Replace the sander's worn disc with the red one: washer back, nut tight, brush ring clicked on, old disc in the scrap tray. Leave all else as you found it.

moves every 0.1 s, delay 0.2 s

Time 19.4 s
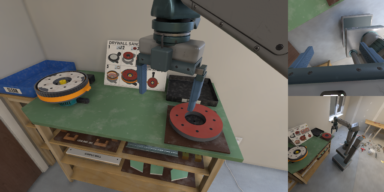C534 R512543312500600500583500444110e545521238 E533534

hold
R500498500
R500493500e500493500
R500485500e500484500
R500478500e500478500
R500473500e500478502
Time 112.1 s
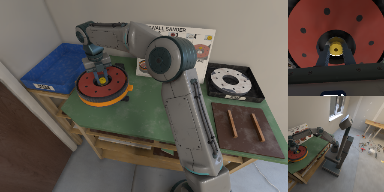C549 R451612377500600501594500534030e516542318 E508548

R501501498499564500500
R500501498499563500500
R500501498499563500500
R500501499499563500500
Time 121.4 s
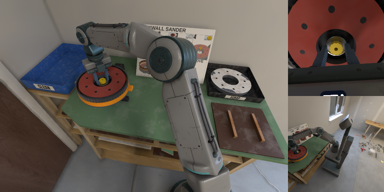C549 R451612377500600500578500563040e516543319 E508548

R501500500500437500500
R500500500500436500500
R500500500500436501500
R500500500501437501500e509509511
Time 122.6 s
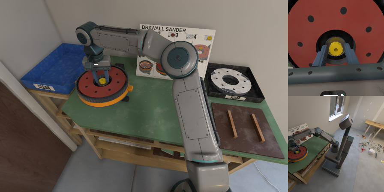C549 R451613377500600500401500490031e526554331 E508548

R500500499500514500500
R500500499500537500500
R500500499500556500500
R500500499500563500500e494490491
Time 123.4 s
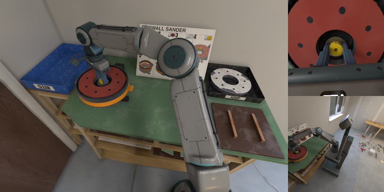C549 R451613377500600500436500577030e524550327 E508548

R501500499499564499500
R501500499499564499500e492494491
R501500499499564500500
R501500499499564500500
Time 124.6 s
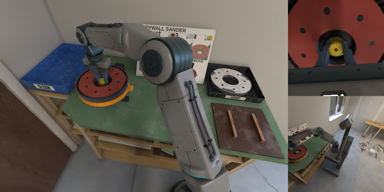C549 R451613377500600500591500458030e512541315 E508548

R500500499500563500500
R500500499500563500500
R501500499500564500500
R501500500499564500500
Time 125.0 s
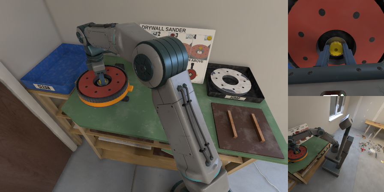C549 R451613377500600500524500403030e508540312 E508548

R501500500499550500500
R501500500500526500500
Re501501502
hold
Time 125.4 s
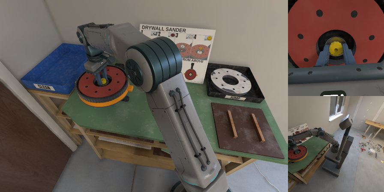C549 R451613377500600500449500414030e504539308 E508548

hold
hold
R500500500499500500510
hold
hold
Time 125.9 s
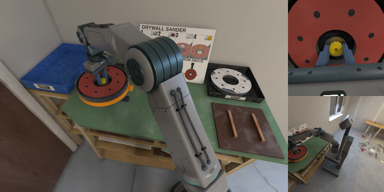C549 R451612377500600500447500415030e505539308 E508548

hold
R500500499500486500500
R500500499501463500500
R501500500501444500500
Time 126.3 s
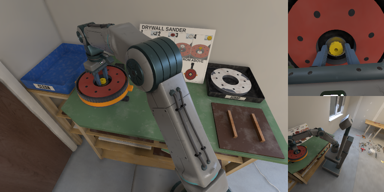C549 R451613377500600500447500415040e504540309 E508548

R501499500500437500500
R500499500500437500500
R500500500500437500500
R500500500500437500500
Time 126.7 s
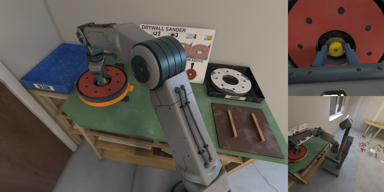C549 R451613377500600500512500401040e507540311 E508548

R500500500500436500500e512504511
R500499500500436500500
R501500500500437500500
R500500500500437500500
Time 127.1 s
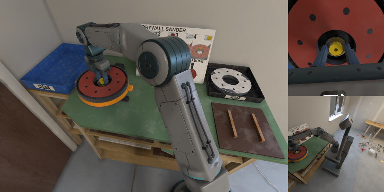C549 R451613377500600500585500447040e511541314 E508548

R500500499500437500500
R500499499500436501500
R500500500500436500500
R500500500500437500500e510508512
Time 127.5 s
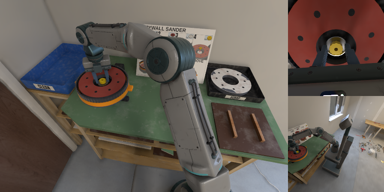C549 R451612377500600500594500533040e515542318 E508548

R500500500500437500500
R501500500500437500500
R500500500501437500500
R499500500500437500500
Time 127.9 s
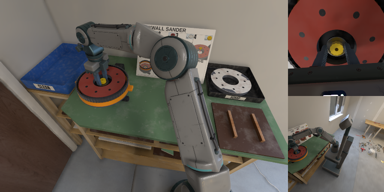C549 R451613377500600500533500595040e519545322 E508548

R500500500500436500500e509511512
R501500500500436500500
R501500500500436501500
R500500500500437500500
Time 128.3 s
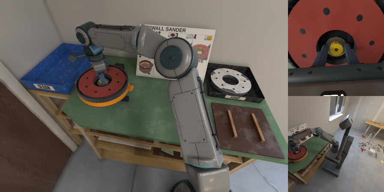C549 R451613377500600500446500584040e522549326 E508548

R500500500501437500500e507512511
R500500499501450500480
R500499500500474501500
hold
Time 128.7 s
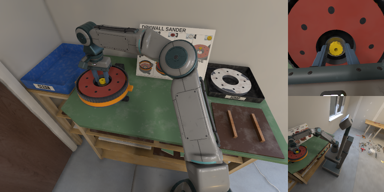C549 R451613377500600500401500510040e526553331 E508548

R500499500
R500499500500514500500
R500499500500537500500
R500499500500556500500
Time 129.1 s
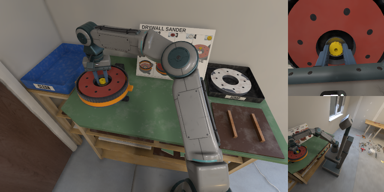C549 R451613377500600500401500487030e526555332 E508548

R500500500500563500500
R501500500500563500500e494491491
R501500500499563500500
R501500500499563500500
